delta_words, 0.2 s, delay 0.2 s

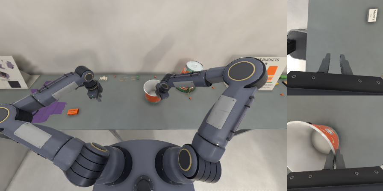R 118 641 450, -9 97 22, 35 24 -90, 5. L -304 585 394, 0 100 0, -11 0 99, 25. Base. Head 0 54. Camera 776, 0 81 58, 100 0 0

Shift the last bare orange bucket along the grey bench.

R left 1 down 9 near 1 tipaway 0 open 29 L right 0 tipaway 0 B500500500 E500500
